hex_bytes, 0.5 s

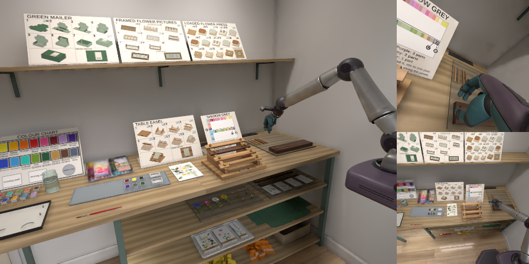R 431 395 1360, -4 99 11, -7 -11 99, 24, tips 15 27 124, 24 66 126, 6 66 126, -10 40 66, -21 39 59. Base. Camera 580, -1 27 96, 100 4 0

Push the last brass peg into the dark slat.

4C18F6BE48FD7C27FFBE4800800800800800800800800800800800800800800800800800800
